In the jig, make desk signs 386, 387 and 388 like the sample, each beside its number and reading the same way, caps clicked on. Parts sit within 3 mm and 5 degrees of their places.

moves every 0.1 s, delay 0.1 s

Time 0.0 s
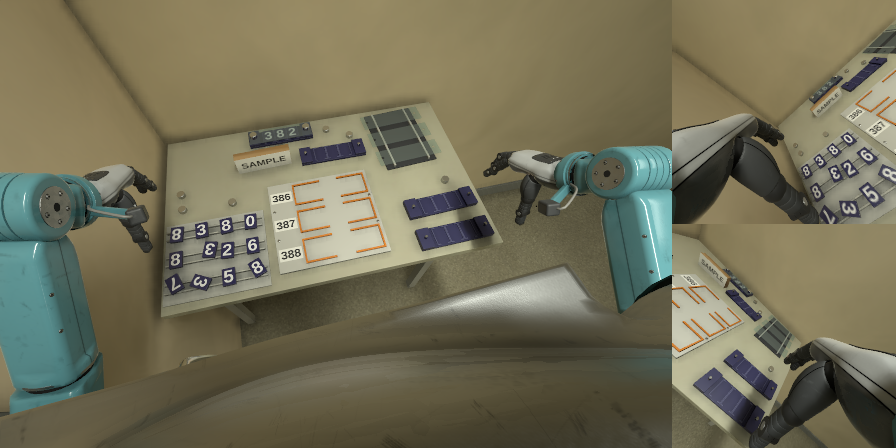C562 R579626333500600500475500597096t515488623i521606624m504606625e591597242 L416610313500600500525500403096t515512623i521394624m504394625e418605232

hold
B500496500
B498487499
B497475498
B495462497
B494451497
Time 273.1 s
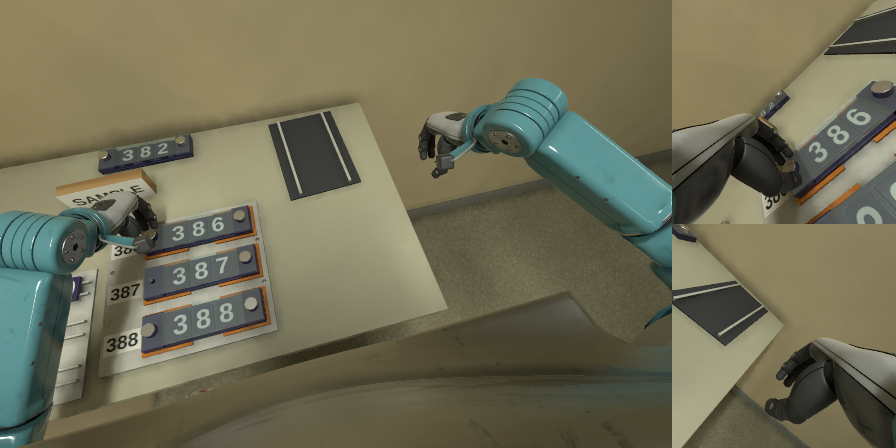C562 R540613342500600500475500597030t515524624i521569626m504569625e603581276 L409625312500600502525502403026t515474625i521433625m503433625e404601219

hold
hold
hold
L500497500
L500492500
L498491506
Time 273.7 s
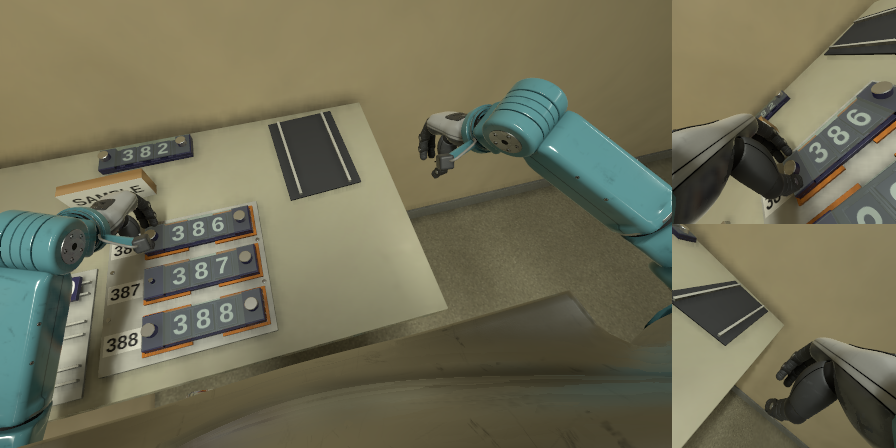C562 R540613342500600500475500597030t515524624i521569626m504569625e603581276 L409624312500600502525502403030t515476625i521431625m504430625e404601220

L494494518498500500500
L493499521
L496504512
L499506503
L500506500
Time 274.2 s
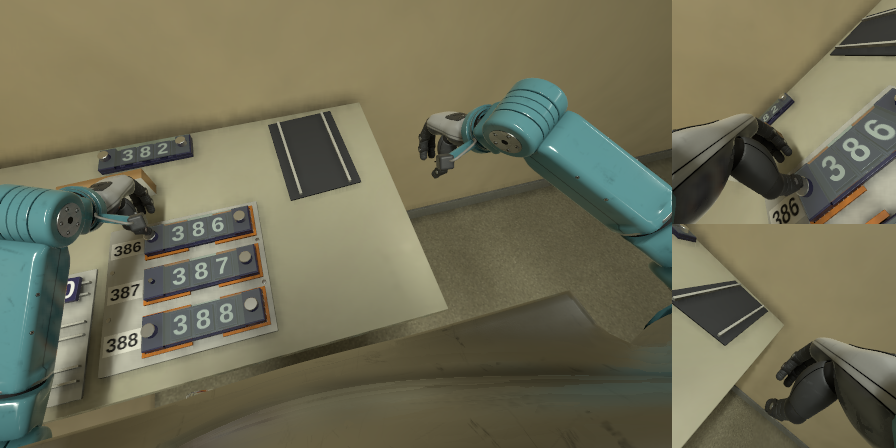C562 R540613342500600500475500597030t515524624i521569626m504569625e603581276 L407623318500600500525500403030t516476624i521431625m504430625e403600227

L500508500
L500509499t499500500
L500509499
hold
L500506499
L500502499
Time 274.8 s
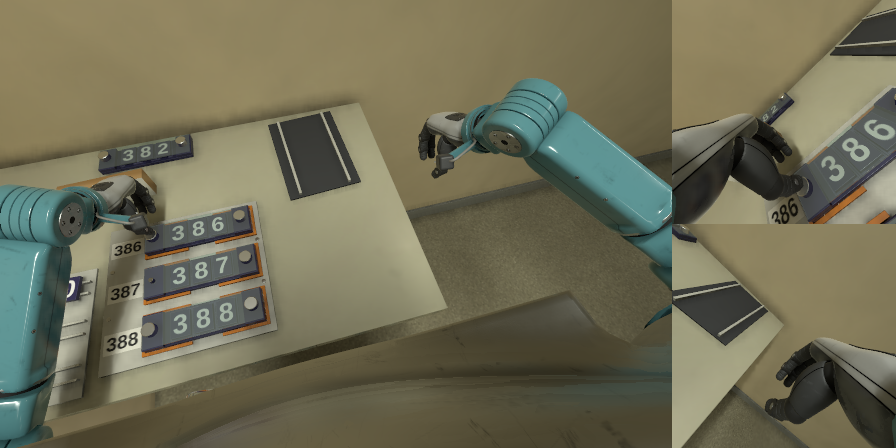C562 R540613343500600500475500597030t515524624i521569626m504569625e603581276 L406624319500600500525500403030t515476624i521431625m504430625e403600227

L500498499500500500500
L500496499
L502496493
L506498482
L507503480
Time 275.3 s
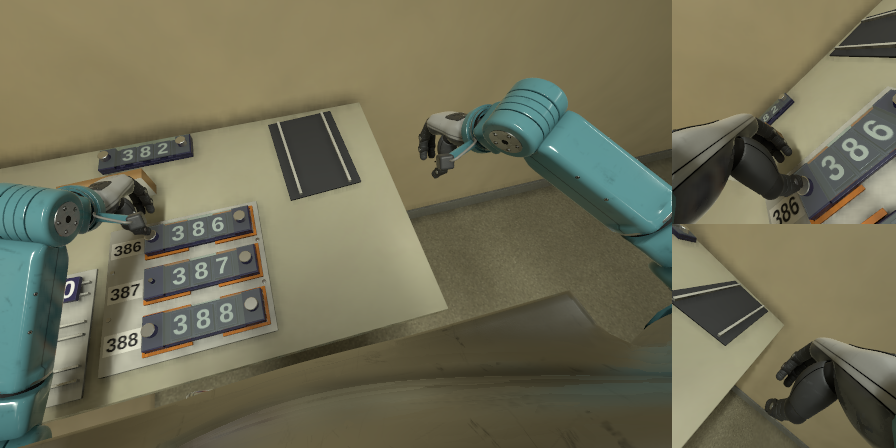C562 R540613342500600500475500597030t515524624i521569626m504569625e603581275 L407622316500600500525500403030t515476624i521431625m504430625e403600224

L504509489
L501510498
L500508500
L500504500
hold
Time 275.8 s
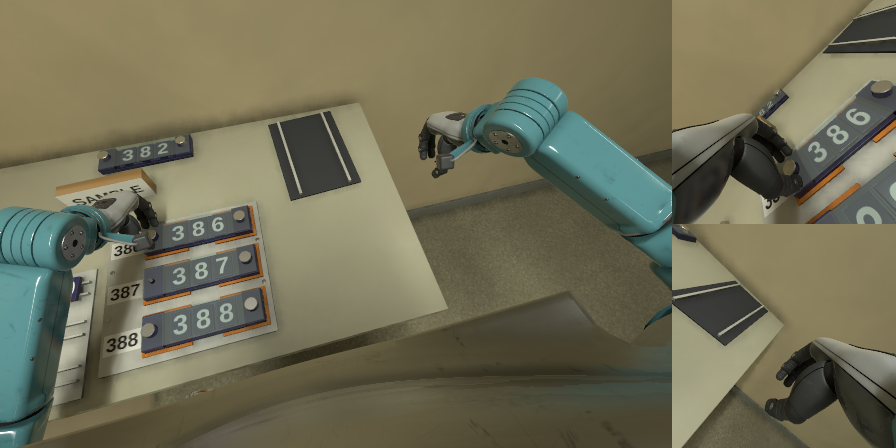C562 R540613342500600500475500597030t515524624i521569626m504569625e603581276 L409626312500600500525500403030t515476624i521431625m504430625e404601220

hold
hold
Lt500494500i500506500m500506500
Lt500489500i500512500m500512500
Lt500493500i500507500m500507500
Lt501495499i500503499m500502499
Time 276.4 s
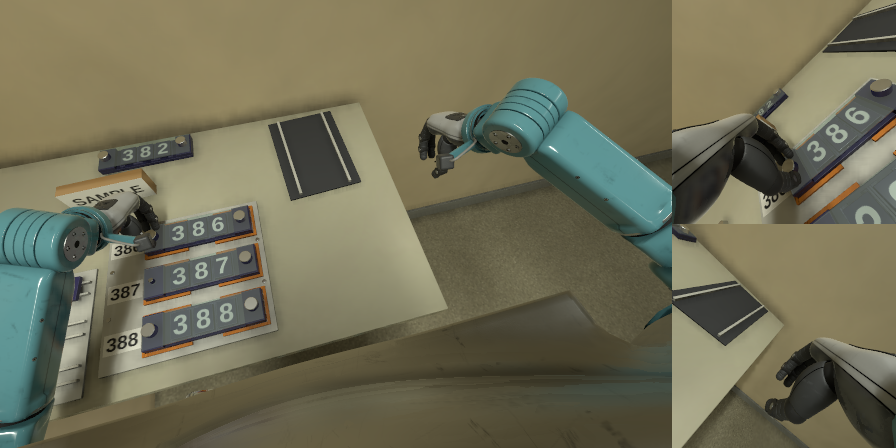C562 R540613342500600500475500597030t515524624i521569626m504569625e603581276 L409626312500600500525500403016t515469625i521439626m504438626e404601220

Lt501494497i499502498m500501498
Lt501494498
L500499500t500493498i500504499m500503499
L500498500t500494499
L500497501t500495500i500503500
